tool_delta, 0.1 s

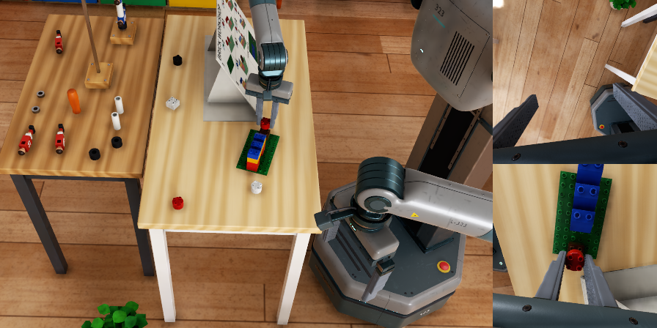R 118 1291 1172, 0 100 0, -96 0 28, 30. L 238 962 515, 0 100 0, -45 0 90, 128. Base. Camera 1365, 4 79 61, 100 -5 0

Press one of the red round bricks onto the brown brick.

R499501514500500499470 L500500500 B500500500
